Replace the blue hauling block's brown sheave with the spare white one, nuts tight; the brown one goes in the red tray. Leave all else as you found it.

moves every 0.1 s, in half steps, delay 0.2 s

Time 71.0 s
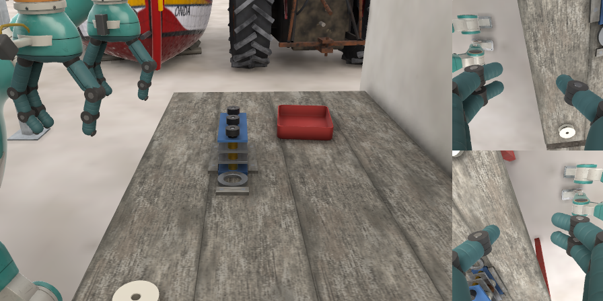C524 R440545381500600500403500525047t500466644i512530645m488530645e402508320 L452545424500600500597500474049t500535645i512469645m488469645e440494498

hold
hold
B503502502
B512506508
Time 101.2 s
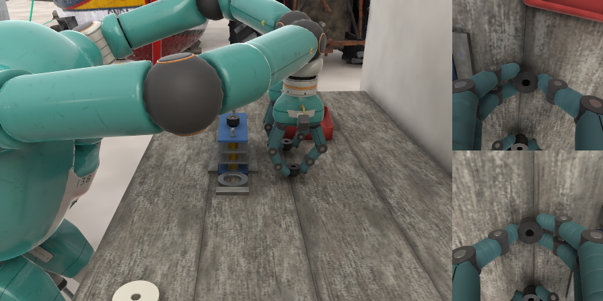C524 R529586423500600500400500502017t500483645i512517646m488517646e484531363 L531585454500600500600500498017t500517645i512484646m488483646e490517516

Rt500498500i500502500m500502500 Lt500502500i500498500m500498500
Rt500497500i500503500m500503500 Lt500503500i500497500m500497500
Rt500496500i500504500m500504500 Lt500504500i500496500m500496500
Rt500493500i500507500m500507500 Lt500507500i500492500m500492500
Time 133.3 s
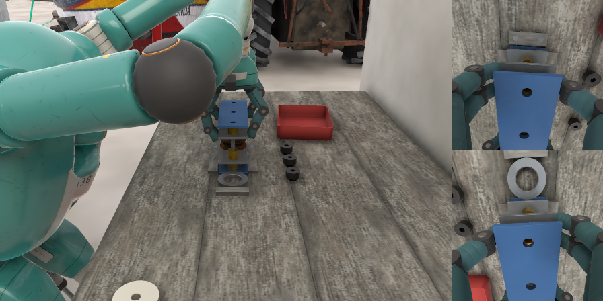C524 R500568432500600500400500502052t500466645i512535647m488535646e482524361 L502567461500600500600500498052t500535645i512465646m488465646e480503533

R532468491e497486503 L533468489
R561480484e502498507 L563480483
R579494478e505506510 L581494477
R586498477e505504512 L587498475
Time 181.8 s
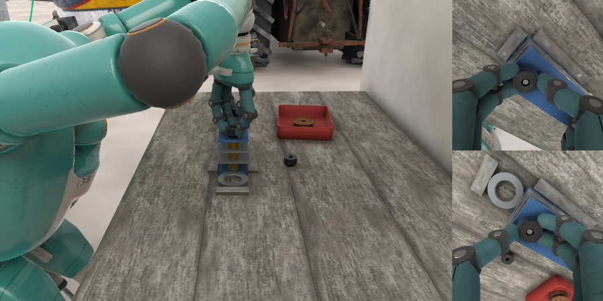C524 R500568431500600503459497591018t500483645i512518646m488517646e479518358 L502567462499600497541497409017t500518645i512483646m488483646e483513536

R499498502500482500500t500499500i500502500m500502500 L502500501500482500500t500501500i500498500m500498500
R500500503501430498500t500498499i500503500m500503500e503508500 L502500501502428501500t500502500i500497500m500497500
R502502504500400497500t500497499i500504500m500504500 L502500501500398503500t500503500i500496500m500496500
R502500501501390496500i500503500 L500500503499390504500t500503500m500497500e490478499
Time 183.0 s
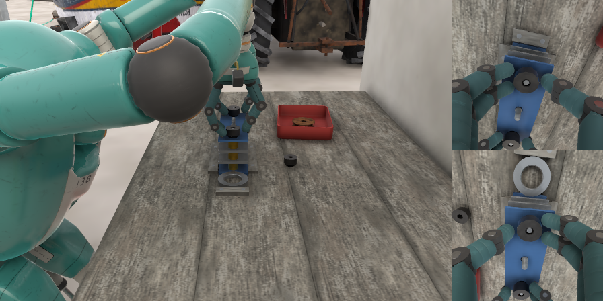C524 R500568432500600503410501457030t500476645i512523646m488523647e482525359 L502567462500600497590501543030t500524646i512477646m488477647e479504535

R499502502500412497500t500505500i500495500m500495500 L499500502502412504500t500495500i500504500m500505500
R500500503501452498500t500502500i500499500m500498500 L502500501500452503500t500499500i500501500m500501500
R502500501500506500500t500503499i500497499m500498499 L502500501498508499500t500496499i500503499m500503499
R503500500500566503500t500507497i500493498m500495498e496484499 L502500501498566496500t500492497i500507498m500506498
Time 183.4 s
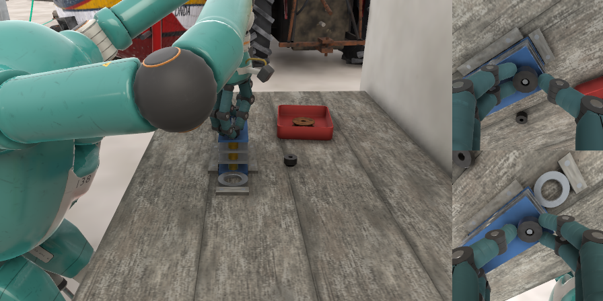C524 R500567432500600503451503413022t500481645i512520647m488519647e483528360 L502567462500600497549503587021t500519646i512480647m488481647e478501535

R503500500499602504500t500509496i500491497m500493497 L503500500498602496500t500489496i500509497m500508497e509518502
R501500498499614504500m500492497 L501500498500612497500t500491496
R501498498500614503500t500509497i500491497m500492498 L501500498500614494500t500490496i500509497m500509497
R501498498500614503500e494482495 L501500498500614494500e509518502
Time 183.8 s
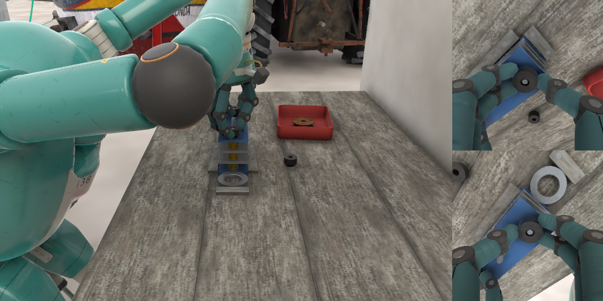C524 R500568432500600503409501458019t500483644i512519646m488518646e482525359 L502567462500600496591502542018t500517645i512482646m488482646e479505535

R500498500499614504500 L500500500498614496500
R500498500500614506500i500490497m500491497 L500500500498614496500i500509497m500509497
R500498500502614504500i500491497m500492497e491480495 L500500500498614496500e507516501
R498498499500614503500i500490497 L500500500500614494500t500489496i500509497m500510497
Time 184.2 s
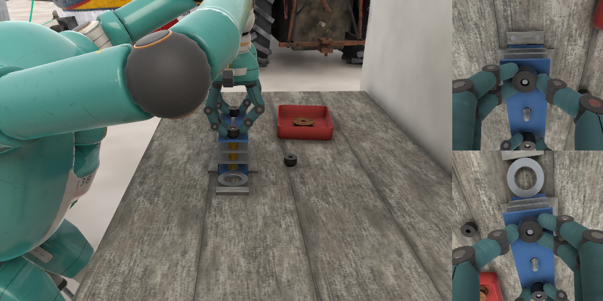C524 R500568431500600503405499530019t500483644i512519646m488517646e481522358 L502567462500600496595499469017t500517645i512482646m488483646e482510536

R497498500499616504500t500511496i500489496m500491497 L498498499498616493500t500490496m500509497
R499498502500614506500t500510496i500491497m500492497e493480499 L500500500500616494500t500488495i500510497m500510497
R499498502502590504500t500509497m500493498 L500500500498590496500t500486494m500511496
R499498502500546503500t500511496i500491497m500492497 L500498500498544499500t500485494i500511497
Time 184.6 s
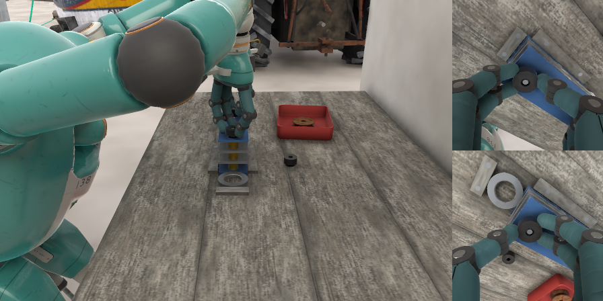C524 R500568431500600503460497591018t500482645i512518646m488517646e479518358 L502567462500600496540497408017t500517645i512483646m488483646e483513536

Rt500513495i500490496m500491497
Rt500515494i500489496m500490496
R497500500
R499500502500496500500t500508497i500494498m500495498 L502500501498498499500t500492497i500505498m500506498
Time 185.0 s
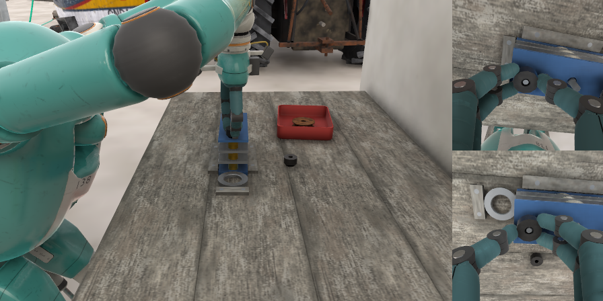C524 R500567431500600503489497599018t500482645i512518646m488516646e479517358 L502567461499600497511497401017t500517645i512483646m488483646e484515536

R502500501500494500500t500499500i500500501m500500501 L502500501498494499500t500500499i500501500m500501500
R502500501501468498500t500498500i500502500m500502500 L502500501500468500500t500501500i500498500m500498500
R499500502500428497500t500498500i500503500m500503500 L502500501500426503500t500502500i500497500m500497500e492480501
R499500502498400496500t500497500i500504500m500504500 L502500501500398506500t500503500i500496500m500496500
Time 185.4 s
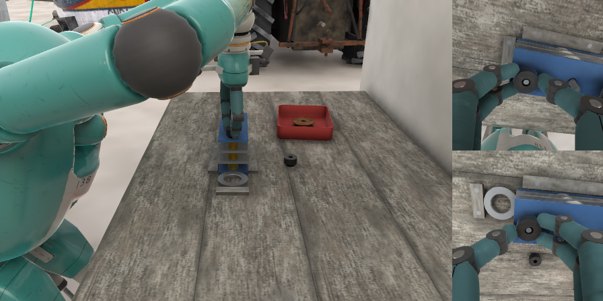C524 R500567431500600504479496598021t500480645i512519647m488517646e479518358 L502567462500600496520496402020t500519645i512483646m488482646e484514536

R500500500501390496500i500503500e504512501 L502500501502390504500t500503500i500496500m500496500
R500502500501390496500m500503500 L500500500502390504500
R500500500501390496500t500499500m500503500 L500500500502390504500t500502500
R500500503498388496500t500504500i500495500m500496500 L502500501500388506500t500495500i500505500m500504501
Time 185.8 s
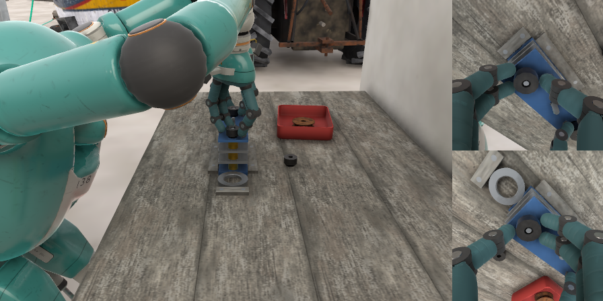C524 R500567432500600504411499546028t500477645i512523647m488521646e480521358 L502567462500600497589498454028t500523645i512478646m488478646e482510536

R502500501498388496500m500496501e506512505 L500500503500388506500t500495500i500505500m500509501e490478497
R502500501500412497500i500495500 L499500502500412503500t500495500i500505500m500504500
R500500500501452498500t500504500i500499500m500501500 L500500500502452501500t500495500i500505500m500500499
R502500501501484498500t500501500i500498499m500498499 L503500500500484500500t500494498i500504499m500506498
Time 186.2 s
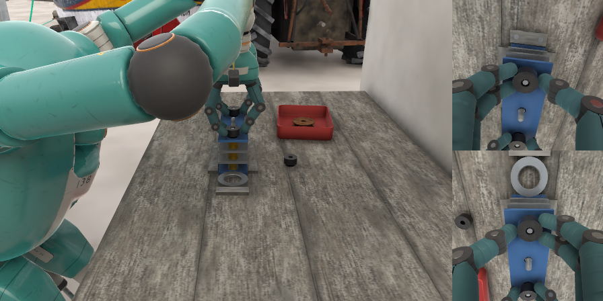C524 R500567432500600503402500482022t500480645i512520647m488519647e481524359 L502567462500600496598501518020t500519646i512482647m488481647e480506536

Rt500513495i500487496m500488496 L503500500500498500500t500483492i500512495m500516495
R501500498500520500500t500525487i500476490m500478491 L501500498500516500500t500475487i500521491m500523491
R501500498499550502500t500533480i500469485m500472486 L501500498498538499500t500471483i500525488m500526488
R501500498500572503500m500473487 L501498498500552497500t500472484i500524489m500524489
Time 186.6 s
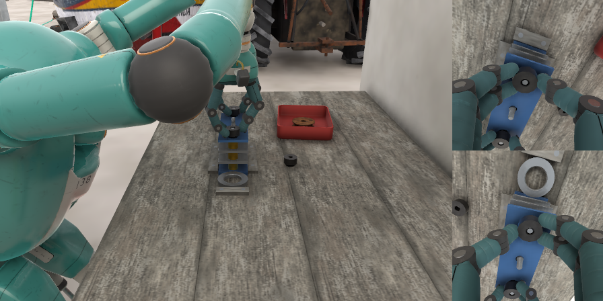C524 R500567432500600503401501485017t500483644i512518647m488516646e481525359 L502567462500600497599501517016t500516645i512483646m488484646e480506535

R501498498500580503500t500532481m500473487e494484495 L500498500500556497500t500475487i500521491m500522491
R501498498500562503500 L500498500500558497500t500472484i500523489m500524489
R501498498499530502500 L500498500500558497500t500469481i500526487m500527487
L500498500500544497500t500468480i500527486m500528486
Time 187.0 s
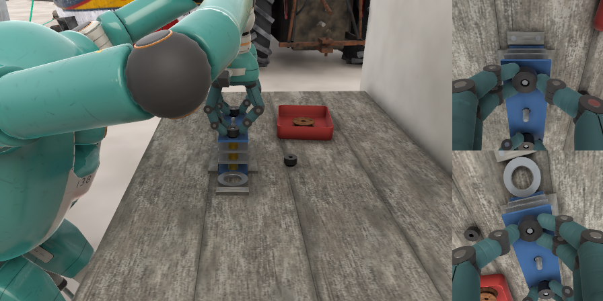C524 R500568432500600503404499529016t500484644i512518646m488516646e481522359 L502567462500600496598500481015t500516645i512483646m488484646e481508536

L500498500498522499500i500527487
hold
R501498498501502498500
hold
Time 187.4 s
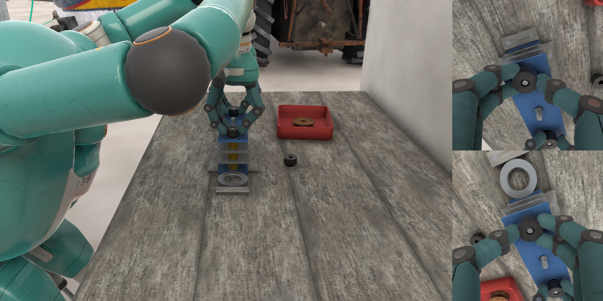C524 R500568432500600503405499532016t500484644i512518646m488516646e481522359 L502567462499600496592499462015t500516644i512484646m488484646e482510536

hold
L500498500500532497500e500498497
L502498501500560497500
L502498501500546497500
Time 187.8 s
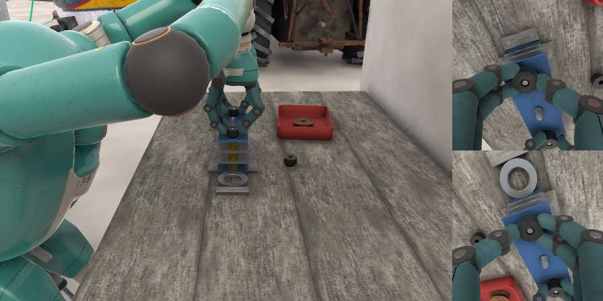C524 R500568432500600504405499532016t500484644i512518646m488516646e481522358 L502567462500600496585498448015t500516644i512484646m488484646e482510536

L502498501500518497500
hold
hold
L500500500500500500500
